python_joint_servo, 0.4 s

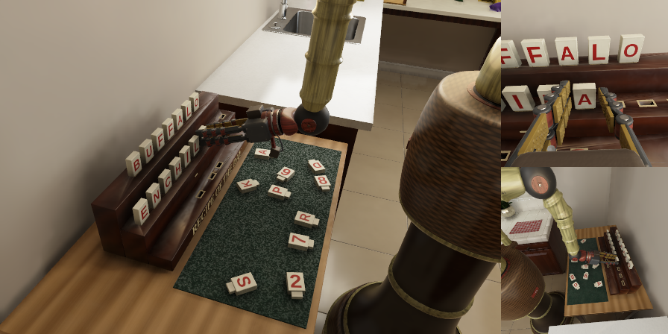R joints -35 43 41 94 16 -68 0, 638 335 124, 88 30 -36, 32 -95 0, 42. Torso joints 414. Camera 76 970 645, 45 -67 -60, -81 -59 5
arm.servo_j([-0.606, 0.759, 0.712, 1.639, 0.282, -1.180, -0.008])
arm.gripper.move(0.042)
torso.move(0.414)

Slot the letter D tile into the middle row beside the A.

arm.servo_j([-0.619, 0.687, 0.734, 1.731, 0.288, -1.187, -0.071])
